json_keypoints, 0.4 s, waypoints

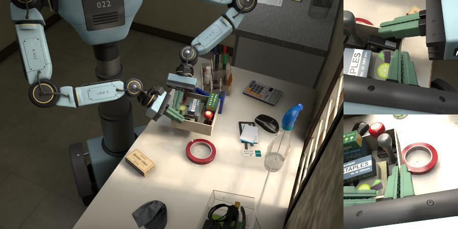R 384 182 108, 52 69 -51, 80 -60 -1, 2. L 320 189 111, 65 -49 -58, -61 -79 -1, 2. Camera 1191 -154 1004, -66 25 -71, 34 94 1
{"right": {"points": [322.5, 99.0, 169.1, 375.5, 188.4, 108.0, 393.2, 175.0, 107.9]}, "left": {"points": [242.0, 247.6, 179.7, 313.8, 179.8, 110.5, 327.2, 197.5, 110.8]}}

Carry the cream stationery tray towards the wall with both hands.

{"right": {"points": [447.4, 103.6, 233.4, 514.3, 183.5, 173.0, 528.1, 169.1, 172.7]}, "left": {"points": [391.1, 266.5, 246.8, 451.2, 188.6, 177.3, 466.0, 202.4, 177.6]}}
